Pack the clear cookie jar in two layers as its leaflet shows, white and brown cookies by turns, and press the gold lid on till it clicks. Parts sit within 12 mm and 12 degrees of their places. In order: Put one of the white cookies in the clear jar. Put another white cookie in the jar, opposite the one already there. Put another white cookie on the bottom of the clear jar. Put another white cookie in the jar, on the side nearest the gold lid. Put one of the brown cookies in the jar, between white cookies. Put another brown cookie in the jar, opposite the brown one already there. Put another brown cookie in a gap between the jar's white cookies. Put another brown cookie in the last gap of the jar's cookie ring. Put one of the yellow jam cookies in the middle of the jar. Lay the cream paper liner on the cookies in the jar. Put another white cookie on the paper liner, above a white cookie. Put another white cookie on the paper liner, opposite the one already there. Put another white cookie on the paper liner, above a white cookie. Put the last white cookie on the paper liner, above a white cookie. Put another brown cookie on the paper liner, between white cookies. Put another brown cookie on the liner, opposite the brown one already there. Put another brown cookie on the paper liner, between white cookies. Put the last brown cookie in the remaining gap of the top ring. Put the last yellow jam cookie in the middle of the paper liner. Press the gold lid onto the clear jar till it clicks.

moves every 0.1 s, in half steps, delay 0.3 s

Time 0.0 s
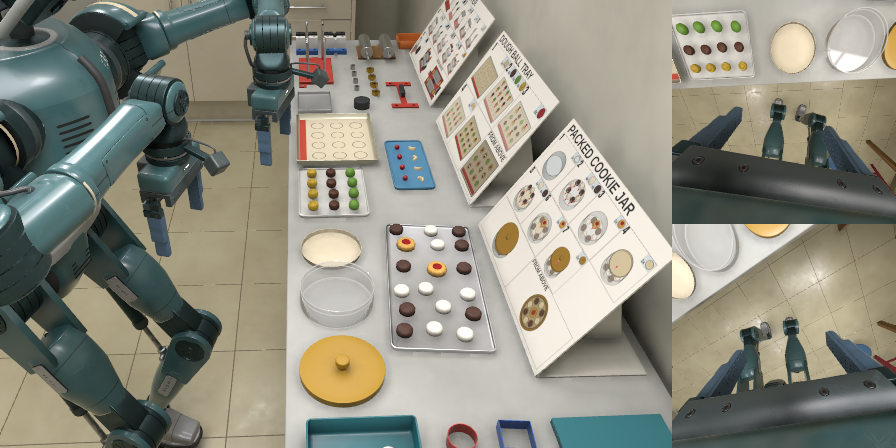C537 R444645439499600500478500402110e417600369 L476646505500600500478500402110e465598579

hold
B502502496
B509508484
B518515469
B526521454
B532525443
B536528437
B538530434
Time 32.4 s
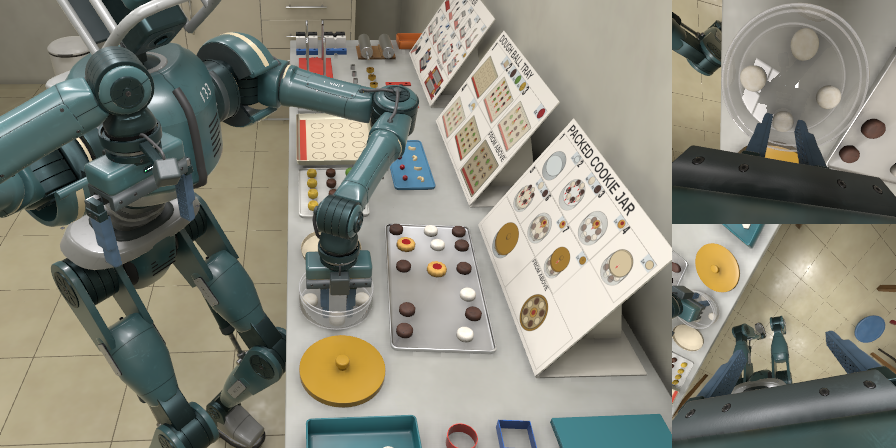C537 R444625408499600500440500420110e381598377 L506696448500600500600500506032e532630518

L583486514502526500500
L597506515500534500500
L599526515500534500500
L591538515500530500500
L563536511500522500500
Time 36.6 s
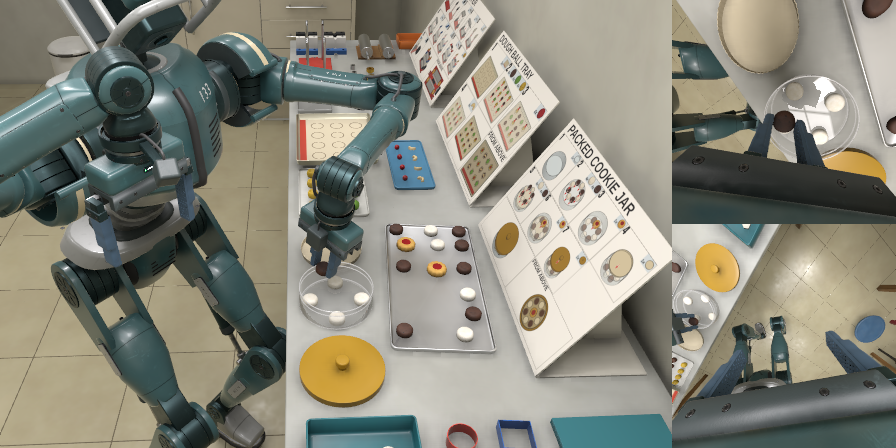C537 R444625408499600500440500420110e381598377 L499687466488598512573517434029e535630528

hold
L498512498500500502500
L498524498
L498536498
L498542500
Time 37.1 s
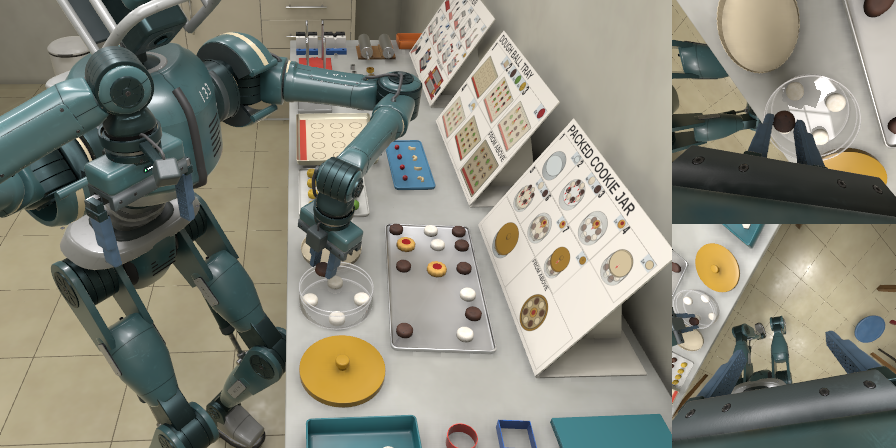C537 R444625408499600500440500420110e381598377 L499689465487598512573518434029e535631528

L498538502
L498530502
L498524502
L498516500500500500510
L500508500500500500503
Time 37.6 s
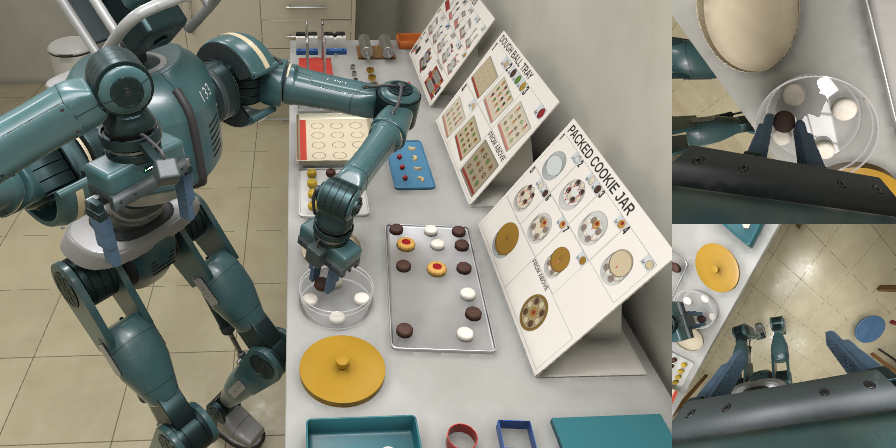C537 R444625408499600500440500420110e381598377 L498698466487598512573518434029e534636527

hold
hold
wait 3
L500484500
L500464500
L502440498498502498500
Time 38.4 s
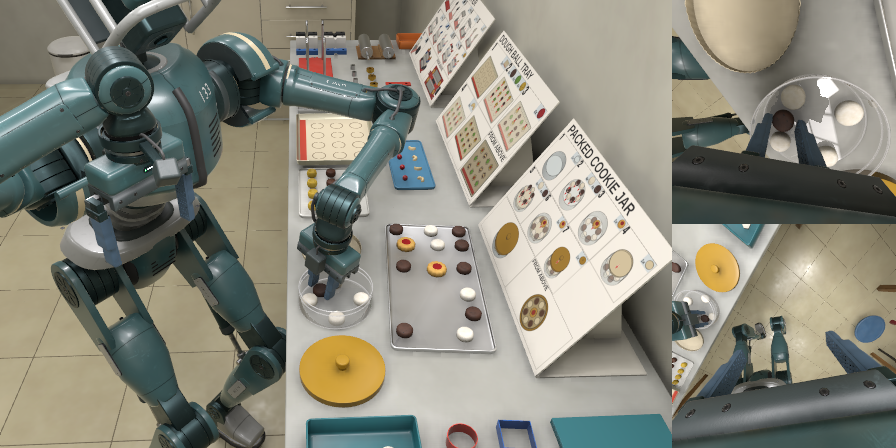C537 R444625408499600500440500420110e381598377 L498701466487598512573518434032e534637527

L511422493498506498506
L529432482498512498500
L551454466496516496500
L572478451494520494500
L584498442493524491500
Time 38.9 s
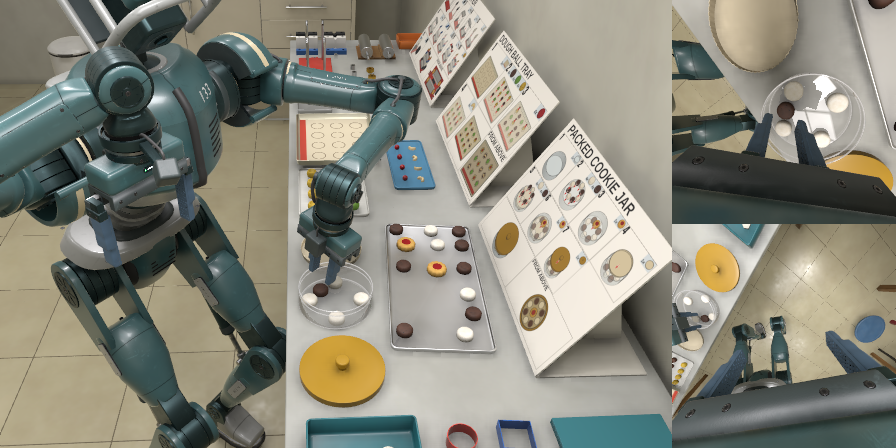C537 R444625408499600500440500420110e381598377 L500686465489599511571516432037e535629527

L589512440490526493500
L589520440488526493500
L584532444490524493500
L574542449492522493500
L553540464492516495500
